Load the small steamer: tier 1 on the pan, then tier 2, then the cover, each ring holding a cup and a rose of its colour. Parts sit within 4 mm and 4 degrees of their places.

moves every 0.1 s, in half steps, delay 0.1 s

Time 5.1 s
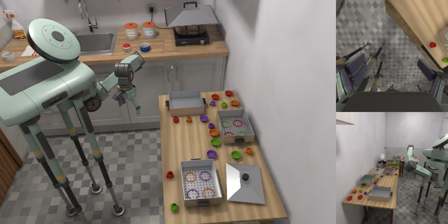C541 R441721511500600500574500432120e443696594

hold
R500494500
R500482500e500482500
R500470500e500468500
R500468498e500466500
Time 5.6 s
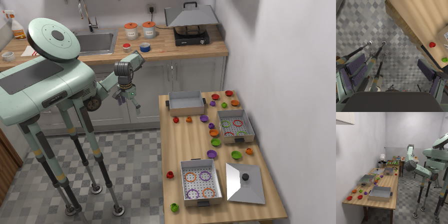C541 R441718511500600500574500432120e443694594

R500482500e500480500
hold
hold
hold
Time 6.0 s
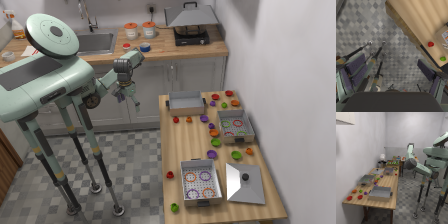C541 R441715511500600500574500432120e443690594

R500498500
hold
B501500497
B505500489
B511500478
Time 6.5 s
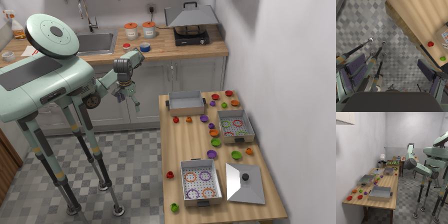C541 R441715511500600500573500432120e443690594

B516499466
B521499455
B526499446
B530499438
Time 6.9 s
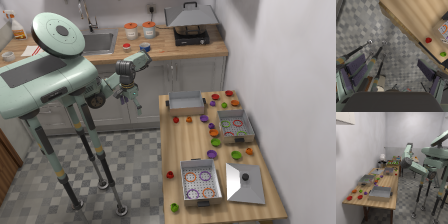C541 R445715505500600500566500425120e454690588

B532498432
B535497426
B536497422
B538497420
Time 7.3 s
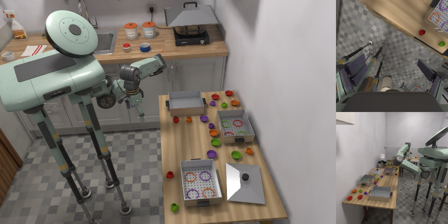C541 R452715492500600500550500413120e476690573

B538497418
B538497420
B535497424
B533497429
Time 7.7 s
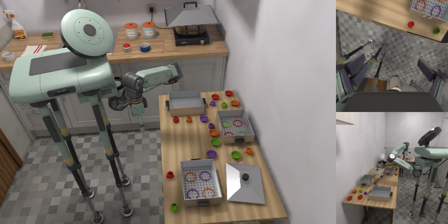C541 R457715476500600500528500404120e499690549

B531498434
B528499441
B523499450
B518499462
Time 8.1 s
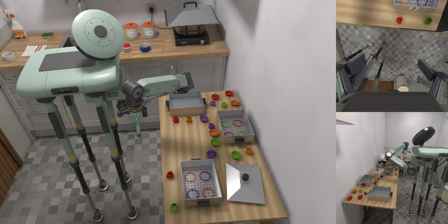C541 R458715463500600500510500401120e513690526

B513499473
B507500484
hold
hold
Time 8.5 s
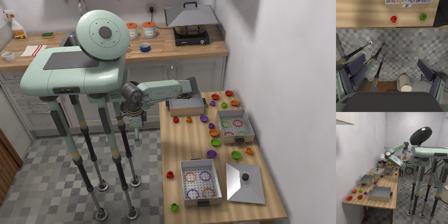C541 R457715457500600500503500400120e518690514

hold
hold
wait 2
E505500
E524502
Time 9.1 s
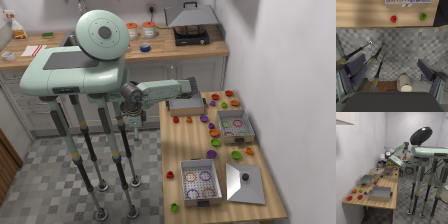C541 R457715458500600500503500400120e518690514

E556505
E591508
E620511
E636512
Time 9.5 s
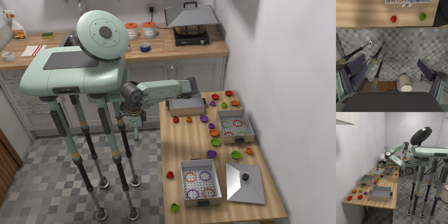C541 R457715458500600500503500400120e518690514

E637512
E623510
E594508
E558505
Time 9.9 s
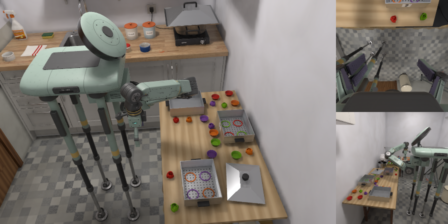C541 R457715458500600500503500400120e518690514

hold
hold
hold
hold
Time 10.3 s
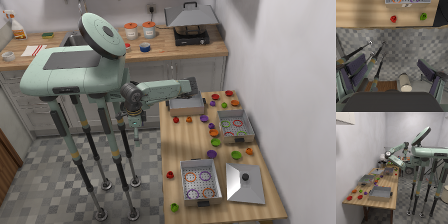C541 R457715458500600500503500400120e518690514

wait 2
R522508515500490500500
R543518531500478500500
R559524542500460500500
R563524546500444500489
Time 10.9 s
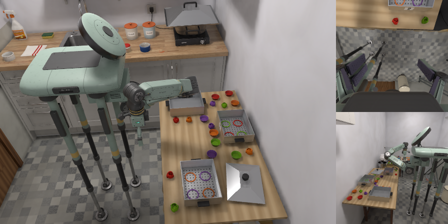C541 R461716460500600500510500401120e519691519

R561524544500436500500
R557522542500436500480
R555522540502436500500
R551520537502436500483
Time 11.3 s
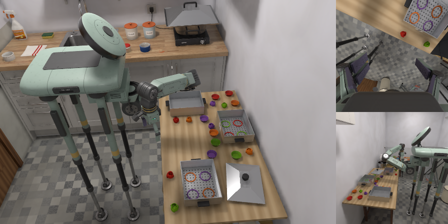C541 R473721469500600500551500414109e522693539

R551520535500434500500
R547518533500436500490
R547518533500436500500
R545518533500436500488
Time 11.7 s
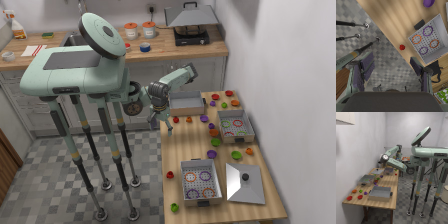C541 R484726477499600500584500445089e519693555

R545518531500436498500
R543516531502438500488
R541516531502438500500
R541516529500436500489
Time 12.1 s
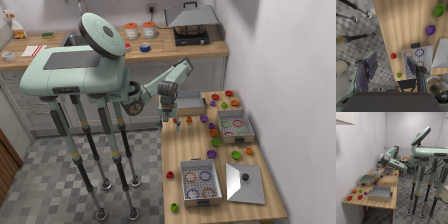C541 R493729483500600500599500488073e514691568

R541516529500436498500
R541516529500436498489
R541516529500436500500e471492539
R541516529500436500489e481506533
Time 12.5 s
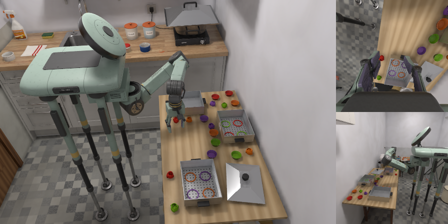C541 R502733490500600500594500533059e507689578

R541516529500436500500e481506529
R539516529500436500489e483508528
R539514529500436500500e483504526
R539516527500438500489e487508522
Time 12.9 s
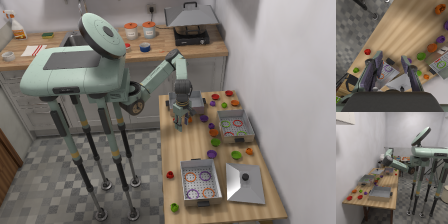C541 R510736496499600500569501572045e503690585

R541516527500438498500e485504520
R541516529500436498500e491516520
R541516531502436500500e497522518
R539516529500438500490e492512516
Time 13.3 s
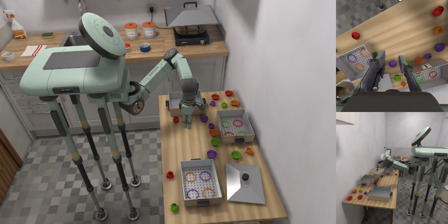C541 R519739502500600500529500596034e500692590

R541516527500436500500
R541516529500436500500e482492513
R541516531500438500500e496516514
R545518531500436498500e498520514
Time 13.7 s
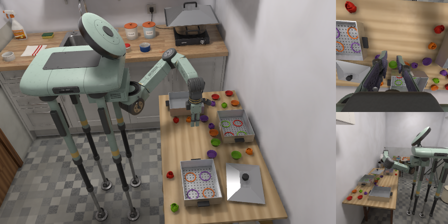C541 R527743508499600500485500599024e498693593

R545518531502434500500e494508512
R543518531502436500500
R547518533500436500500
R549518535500436498500e500520510
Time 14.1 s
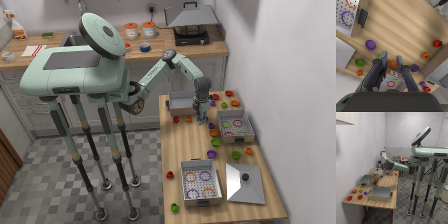C541 R536747514499600500442500581024e497695595

R549518535500436498500e506530510
R551522537500436500500
R555522540500436500500
R557522542502436500500
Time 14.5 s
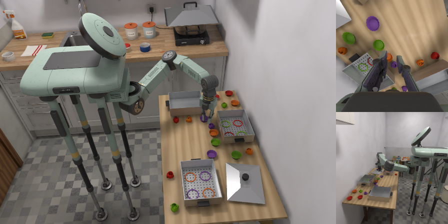C541 R547751522500600499412500547024e496698597

R563524544502436500500
R567530546500440498500
R573538552500460498500
R573546552500480498500
